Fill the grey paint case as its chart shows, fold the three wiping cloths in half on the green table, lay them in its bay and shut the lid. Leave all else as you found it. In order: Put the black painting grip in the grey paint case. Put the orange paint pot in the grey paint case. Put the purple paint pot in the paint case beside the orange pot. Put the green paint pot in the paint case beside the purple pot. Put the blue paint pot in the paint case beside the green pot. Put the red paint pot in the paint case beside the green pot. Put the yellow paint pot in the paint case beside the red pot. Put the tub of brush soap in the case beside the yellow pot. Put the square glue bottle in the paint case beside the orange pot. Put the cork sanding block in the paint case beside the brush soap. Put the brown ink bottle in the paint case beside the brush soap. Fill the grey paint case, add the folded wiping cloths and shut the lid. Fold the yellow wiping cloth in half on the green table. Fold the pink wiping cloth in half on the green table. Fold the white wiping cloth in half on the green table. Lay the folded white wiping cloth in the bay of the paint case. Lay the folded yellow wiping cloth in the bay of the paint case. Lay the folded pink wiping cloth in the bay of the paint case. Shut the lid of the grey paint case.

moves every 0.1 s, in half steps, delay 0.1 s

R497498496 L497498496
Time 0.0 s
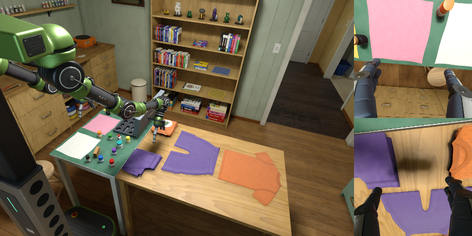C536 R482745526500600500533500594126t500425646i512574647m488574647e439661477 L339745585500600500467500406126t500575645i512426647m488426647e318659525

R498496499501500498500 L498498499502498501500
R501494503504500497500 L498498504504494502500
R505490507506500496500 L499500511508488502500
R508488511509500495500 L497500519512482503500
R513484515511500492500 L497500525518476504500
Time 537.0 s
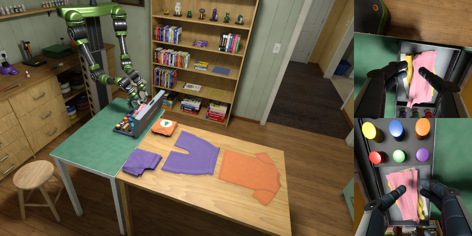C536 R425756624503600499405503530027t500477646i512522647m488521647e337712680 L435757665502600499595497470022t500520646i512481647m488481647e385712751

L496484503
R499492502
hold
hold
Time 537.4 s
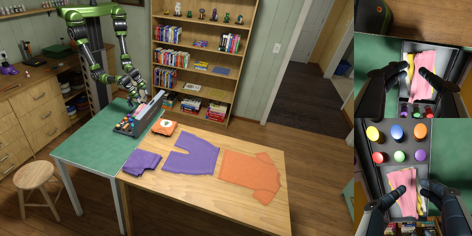C536 R424753624500600500405500530027t500477646i512522647m488521647e338711680 L435754665500600500595500470022t500520646i512481647m488481647e385711750

hold
L506506501500500504500
L513512500503498508500
L521520499505496513500
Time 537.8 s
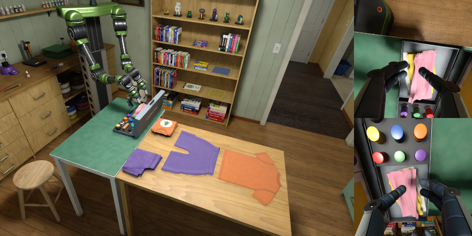C536 R424752624500600500405500530027t500477646i512522647m488521647e338711680 L435754665499600500595501470022t500520646i512481647m488481647e386711750

L528526498505496518500
L531530495504496520500
L533532496506496521500
L536532495506496521500
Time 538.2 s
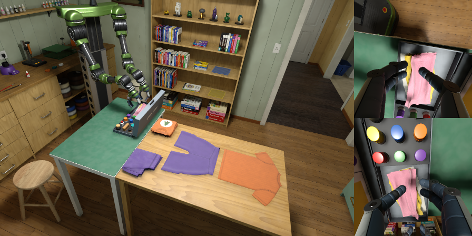C536 R424753624500600500405500530027t500477646i512522647m488521647e338711680 L439759664490599503596510472022t500520646i512481647m488481647e390708746

L534534494506496521500
L531534495504496520500
L526532497503496517500
L519528498503498512500
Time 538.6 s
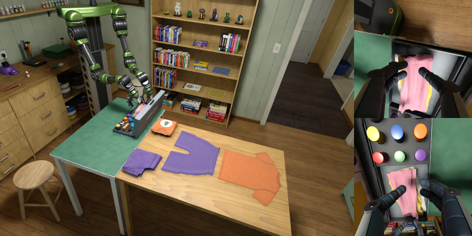C536 R424752624500600500405500530027t500477646i512522647m488521647e338711680 L443763663481598505595520474022t500520646i512481647m488481647e396703741

L513524500
L506522501
L504520502
L501520503
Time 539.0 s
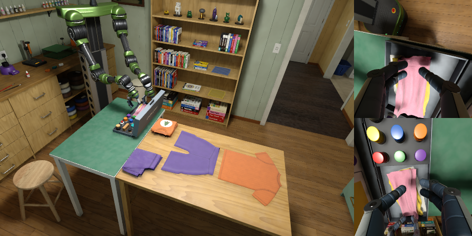C536 R424752624500600500405500530027t500477646i512522647m488521647e338711680 L446768663475597506593526476022t500520646i512481647m488481647e400698738

L501518503
L501516503
L499514502
L499510502
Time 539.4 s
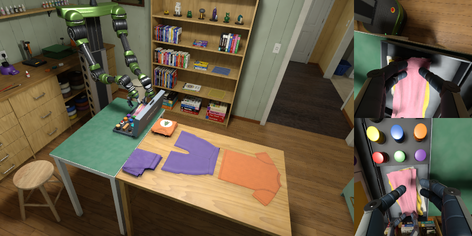C536 R424752624500600500405500530027t500477646i512522647m488521647e338711680 L446771663475597506593526476022t500520646i512481647m488481647e401698737

L499508502
L499506502
L499506502
hold
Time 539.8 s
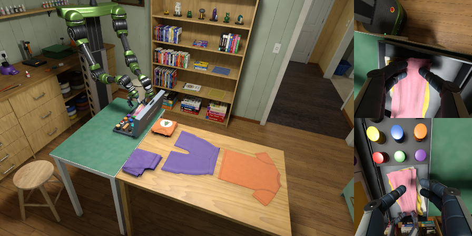C536 R424752624500600500405500530027t500477646i512522647m488521647e338711680 L446773663475597506593526476022t500520646i512481647m488481647e401697737

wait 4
Lt500501500
L498500504
hold
hold
L496500503t500510500i500492500m500492500
L498500504499498497500t500517500i500488500m500488500
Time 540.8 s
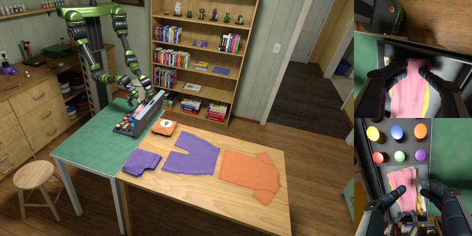C536 R424752624500600500405500530027t500477646i512522647m488521647e338711680 L447773663475597506594526476022t500520645i512481647m488481647e401697737

L498500504498498495500t500518500i500489500
L498500504497500492500t500515500
L498502504497500492500t500511500
L500504504498500490500t500508500
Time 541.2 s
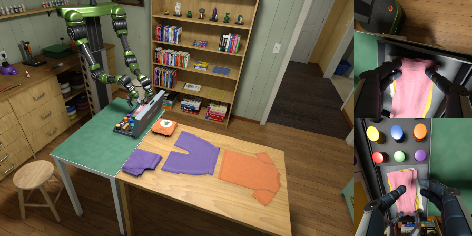C536 R424752624500600500405500530027t500477646i512522647m488521647e338711680 L446773662478597505594522476049t500535645i512469647m488470647e400698738

L500504504498500490500t500505501i500501500m500501500
L500504504498500490500t500495500i500505499m500505499
L500502504497500492500t500488499i500509498m500509498
L501502503498500495500t500483497i500512497m500511497
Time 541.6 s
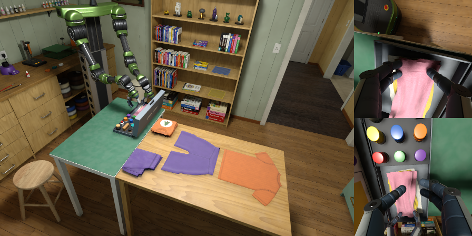C536 R424752624500600500405500530027t500477646i512522647m488521647e338711680 L447773663483599504595517476047t500535645i512472646m488472646e398701739

L499500502t500489498i500508498m500508498
L499498502499500497500t500495500i500504500m500505500
Lt500500501i500501501m500502501
Lt500502502
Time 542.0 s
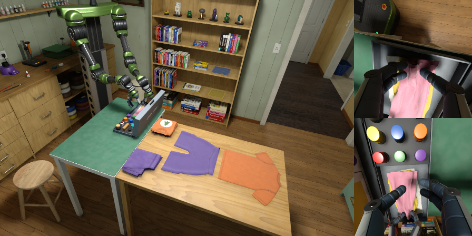C536 R424752624500600500405500530027t500477646i512522647m488521647e338711680 L447774663485599503596515475025t500522643i512481645m488481645e397702740

Li500500501m500500501
hold
Lt500501501
hold
Li500500501m500499501
L499496502
hold
L499494502m500501500
L499492502499500497500
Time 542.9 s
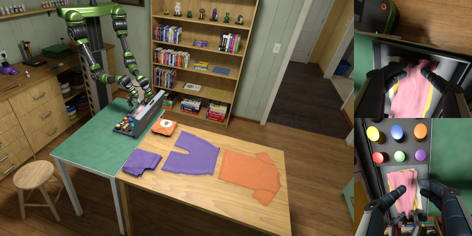C536 R424752624500600500405500530027t500477646i512522647m488521647e338711680 L447773663486599503596515476027t500525645i512480647m488480646e397702741

hold
L496492503498500495500i500501500
L496494503499500493500t500502500i500494500m500494500
L496494505497500492500t500508500i500488500m500487500
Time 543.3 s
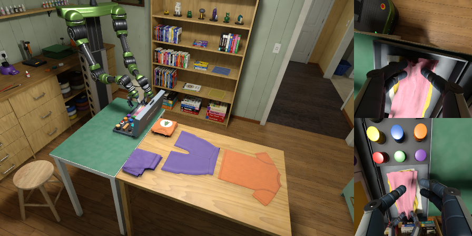C536 R424752624500600500405500530027t500477646i512522647m488521647e338711680 L447773663487599503596513475027t500525645i512481647m488481646e396702741

L498494504498500490500
L498496504498500490500
L496494503498500490500
L496494503498500490500m500499500
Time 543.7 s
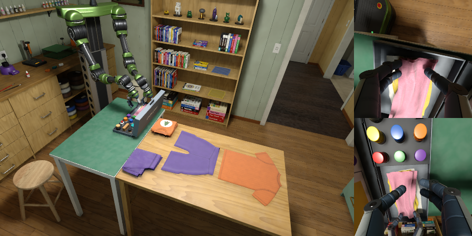C536 R424752624500600500405500530027t500477646i512522647m488521647e338711680 L447772663492600502597508475046t500532645i512469647m488469646e394704743

L496494503498500490500
L496494503498500490500
L496494503497500492500
L496496503496500494500
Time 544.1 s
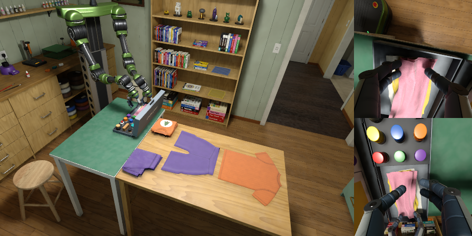C536 R424752624500600500405500530027t500477646i512522647m488521647e338711680 L446771663497600501597503475047t500533645i512469647m488468646e393706744

L499496502498500495500
hold
hold
L499498502
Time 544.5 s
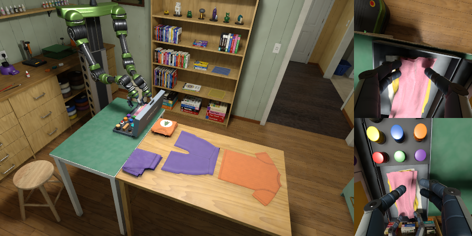C536 R424752624500600500405500530027t500477646i512522647m488521647e338711680 L446771663500600500597500475047t500533645i512469647m488468646e391707745

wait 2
L498494504
L498488504
L494480504
L491472505
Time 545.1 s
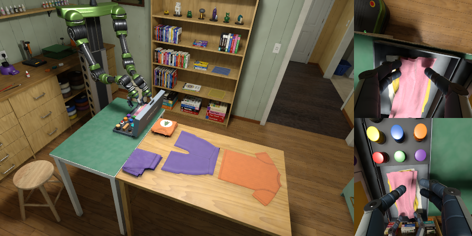C536 R424752624500600500405500530027t500477646i512522647m488521647e338711680 L446770663500600500597500475047t500533645i512469647m488468646e391707745

L484466506
L479460507
L471454510500502500500
L468452511
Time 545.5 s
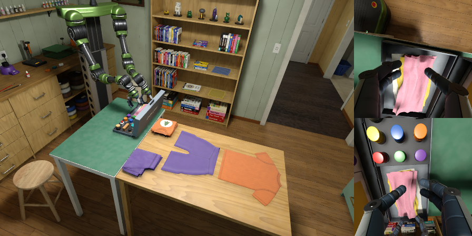C536 R424752624500600500405500530027t500477646i512522647m488521647e338711680 L444765663500600500597500475047t500533645i512469647m488468646e390708746

L465450512
L465452512500502500500
L468456511
L473464509
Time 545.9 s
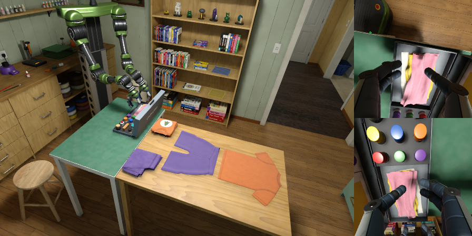C536 R424752624500600500405500530027t500477646i512522647m488521647e338711680 L439758665500600500597500474047t500533645i512469647m488468646e388710748

L481474506
hold
hold
hold
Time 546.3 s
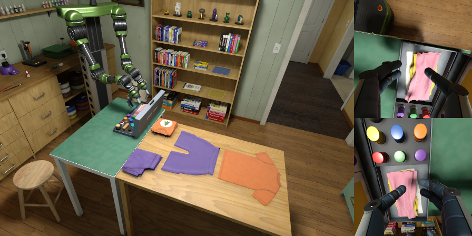C536 R424752624500600500405500530027t500477646i512522647m488521647e338711680 L436754666500600500597500474047t500533645i512469647m488468646e386711750

hold
hold
hold
L502496501
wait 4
